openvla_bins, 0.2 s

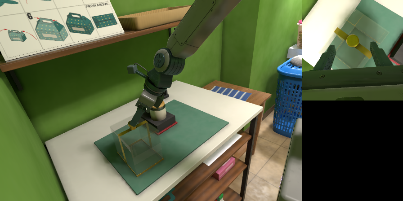R -48 53 637, -44 72 53, 22 -48 85, 70. Camera 543, -14 -87 -47

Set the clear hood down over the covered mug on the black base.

121 140 137 130 126 128 162
